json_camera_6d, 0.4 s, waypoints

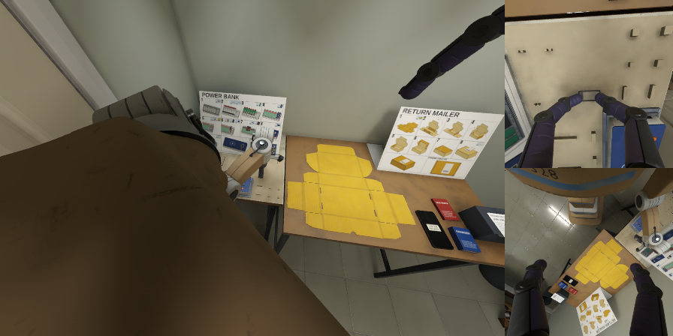R 201 -33 131, 0 61 79, -50 -69 53, 126, tips 0 -74 146, 0 74 147. L 45 24 813, 0 61 79, -16 78 -60, 18, tips 0 17 146, 0 -18 146. Base. Head 60 52. Camera 683, 0 -61 -79
{"right": {"position": [0.201, -0.033, 0.131], "rotation": [-0.866, 0.398, -0.303, -0.500, -0.688, 0.526], "gripper": 0.126, "thumb": [0.000, -0.074, 0.146], "index": [0.000, 0.074, 0.147]}, "left": {"position": [0.045, 0.024, 0.813], "rotation": [0.987, 0.129, -0.097, -0.161, 0.783, -0.601], "gripper": 0.018, "thumb": [0.000, 0.017, 0.146], "index": [0.000, -0.018, 0.146]}, "base": [0.000, 0.000, 0.000], "head": [1.047, 0.916]}

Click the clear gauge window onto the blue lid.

{"right": {"position": [0.201, -0.033, 0.131], "rotation": [-0.866, 0.398, -0.302, -0.500, -0.689, 0.525], "gripper": 0.126, "thumb": [0.000, -0.074, 0.146], "index": [0.000, 0.074, 0.147]}, "left": {"position": [0.034, 0.013, 0.786], "rotation": [0.987, 0.128, -0.096, -0.160, 0.784, -0.600], "gripper": 0.004, "thumb": [0.000, 0.015, 0.145], "index": [0.000, -0.016, 0.146]}, "base": [0.000, 0.000, 0.000], "head": [1.047, 0.916]}
